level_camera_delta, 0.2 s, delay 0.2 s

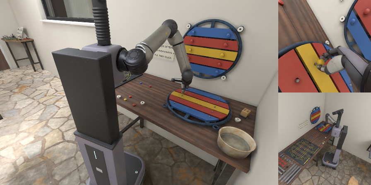R 326 514 875, 0 100 0, 40 0 92, 15, tips 13 25 104, 20 52 105, 5 53 104, -9 36 47. Base. Camera 594, 0 51 86, 100 0 0

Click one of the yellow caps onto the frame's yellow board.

R499513501500501500485t501512496i499492497m500495498r500500500 B500500500
